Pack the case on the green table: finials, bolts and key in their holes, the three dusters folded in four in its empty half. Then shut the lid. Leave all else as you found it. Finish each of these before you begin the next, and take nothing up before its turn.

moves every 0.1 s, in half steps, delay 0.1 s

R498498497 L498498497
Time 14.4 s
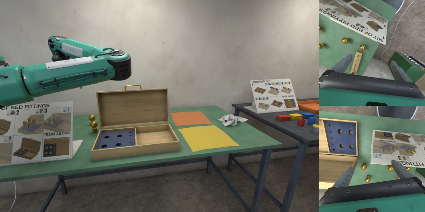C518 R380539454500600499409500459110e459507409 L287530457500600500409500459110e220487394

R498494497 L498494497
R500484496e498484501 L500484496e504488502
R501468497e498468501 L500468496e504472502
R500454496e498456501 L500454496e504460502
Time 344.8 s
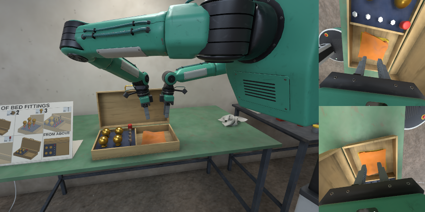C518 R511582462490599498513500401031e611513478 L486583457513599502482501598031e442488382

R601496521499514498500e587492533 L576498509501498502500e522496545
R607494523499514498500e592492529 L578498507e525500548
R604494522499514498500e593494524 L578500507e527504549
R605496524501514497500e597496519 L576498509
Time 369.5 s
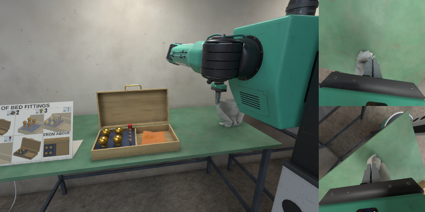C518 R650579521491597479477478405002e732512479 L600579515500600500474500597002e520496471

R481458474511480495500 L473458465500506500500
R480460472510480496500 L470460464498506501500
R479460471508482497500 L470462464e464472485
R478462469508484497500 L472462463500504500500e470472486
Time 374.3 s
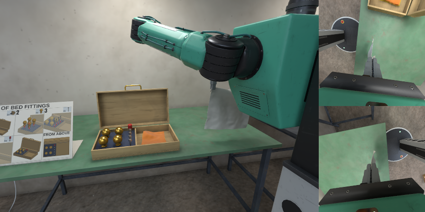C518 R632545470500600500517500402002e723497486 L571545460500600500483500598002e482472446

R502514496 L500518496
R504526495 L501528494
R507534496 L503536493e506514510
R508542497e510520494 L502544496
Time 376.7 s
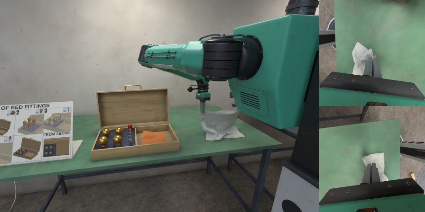C518 R629590498505595468517467407002e713520490 L567590487503599485483515597002e489501457

R495530536492500498500 L494530535496500500500
R495530534490500499500 L494532535
R494530532492500498500 L493530533496500498500
R493530533492500498500 L493530533
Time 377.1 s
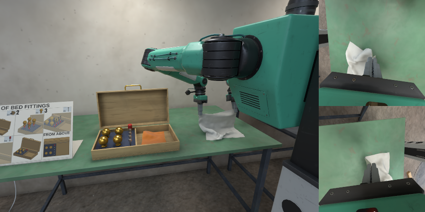C518 R627596506506592461516460410002e707524492 L566597495503598482483518597002e493506460

R494530535492500498500 L493530533497500499500
R495530536492500498500 L494530535497500499500
R494530535492500498500 L494530535497500499500
R494530535492500498500 L494530535497500499500
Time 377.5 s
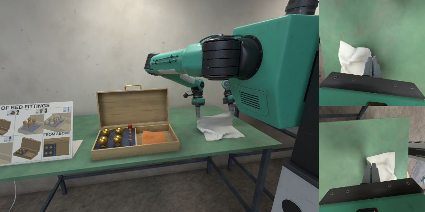C518 R626603514508589455515455412002e700528495 L565603503503598479484521596002e497512462

R494528535493500497500 L492530536497500499500
R494528535493500497500 L494530535497500499500e531524511
R494530535492500498500 L491530534
R494530535492500498500 L493528533497500499500
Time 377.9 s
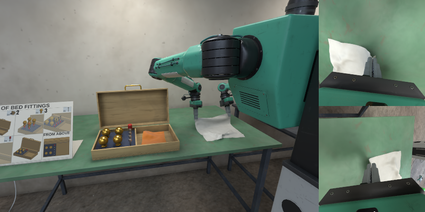C518 R625610521509586450515449415002e690532496 L563610511504597477484523596002e502517464

R495528536494500499500 L493528533
R495526534494500499500 L494526532
R497522528494500499500 L495524529500500500500
R494518520496500498500 L495518522
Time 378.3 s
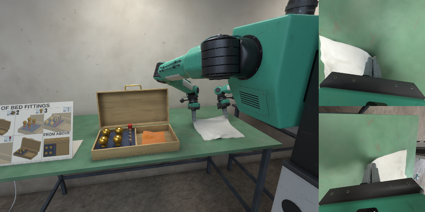C518 R623616529509583445514444418002e679536497 L562616518504597475484525595002e508523466

R497510514 L495512515498500501500
R499504506499500498500 L497504507
R501500502 L500500500500500500500
hold
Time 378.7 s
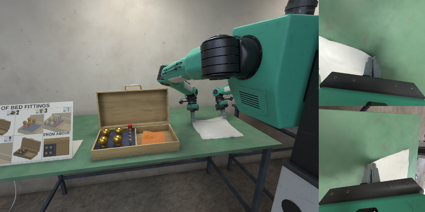C518 R623618532510582444514443419002e674537497 L561619521504597474484526595002e511525466

hold
hold
hold
R501498497500500500520 L499498498500500500524
hold
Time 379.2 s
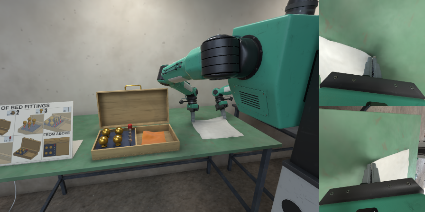C518 R623619532510582444514443419003e674537497 L561619521504597475484526595002e511525466

hold
hold
hold
hold
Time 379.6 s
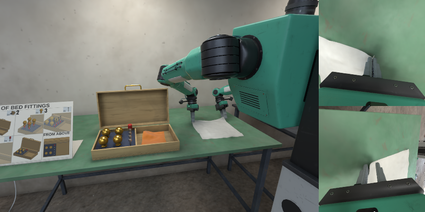C518 R623619532510582444514443419022e674537497 L561619521504597475484526595022e511525466

hold
hold
R498480504506500501500e503484505 L498482504503500501500
R495464510514500503500e518472510 L498464511506500501500e499478506
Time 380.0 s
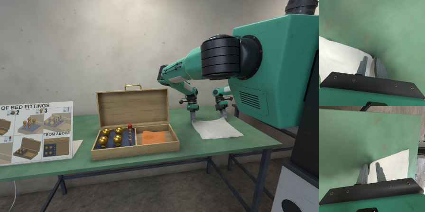C518 R623619532510582444514443419022e675536497 L561619521504597475484526595026e511524466

R495454515517500504500e524466508 L496454517507500500500e496470505
R499458513517500504500 L497458514507500500500
R498472508 L498472508
R499488503
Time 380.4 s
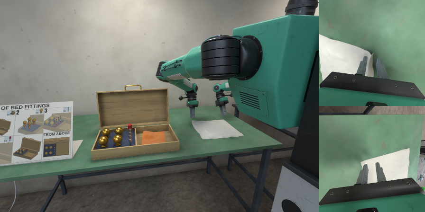C518 R622610535508588453515453413022e681530499 L561611525504598479484521596026e509519467

hold
hold
R500492500504502500519 L501492490504496502514
R499484503510504501500 L503484482508494502500
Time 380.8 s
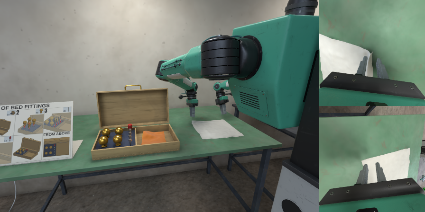C518 R622610536508588454515453413024e682530499 L561610525504598479483521596026e508518467

R500476507517508501500 L505474473511492502500
R499470510523512502500 L506470468514488503500
R497466514525514503500 L509466461515486505500
R495462515525516503500 L508462457517484504500
